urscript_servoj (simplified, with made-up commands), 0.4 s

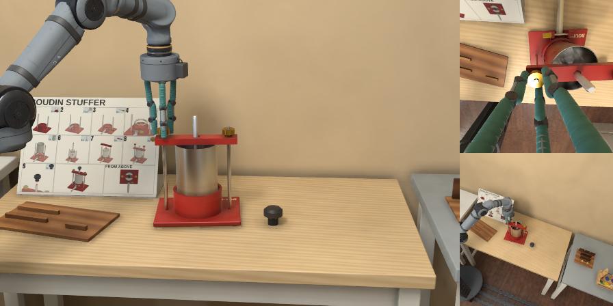R joints 42 -7 43 65 -25 86 75, 552 -359 244, 0 0 -100, 72 -70 0, 32. Torso joints 813. Base. Camera -1085 -698 723, 95 9 -31, 9 -100 -1
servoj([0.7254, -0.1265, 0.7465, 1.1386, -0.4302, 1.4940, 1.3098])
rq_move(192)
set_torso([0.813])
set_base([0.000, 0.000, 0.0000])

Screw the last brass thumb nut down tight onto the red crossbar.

servoj([0.6088, 0.0319, 0.7406, 1.1501, -0.4284, 1.4832, 2.1454])
rq_move(207)
set_base([0.000, 0.000, -0.0001])
